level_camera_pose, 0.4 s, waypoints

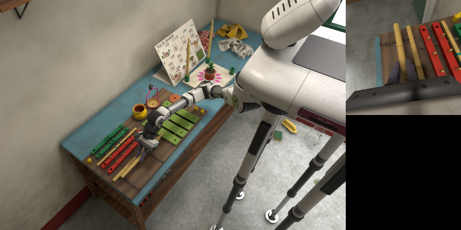R -176 1111 660, -39 77 -51, -80 0 60, 16. Base. Camera 1189, -1 76 65, 100 1 0
R456778415461577449420500560016 B500500500

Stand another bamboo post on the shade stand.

R482771439465581453420500560000
